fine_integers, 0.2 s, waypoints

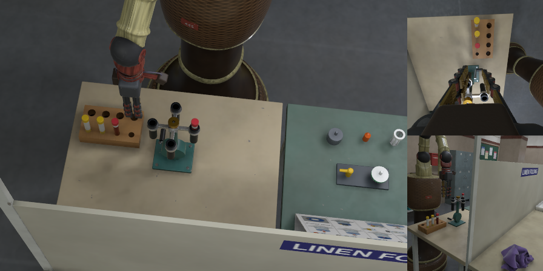R 582 26 260, 0 1 -100, -93 -37 0, 37. Camera 1308 532 1908, -40 -16 -90, -45 89 4
58194,2619,25992,-25919,17623,117,3652

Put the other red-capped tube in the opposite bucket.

58999,-1260,22403,-25959,17634,-16,3652
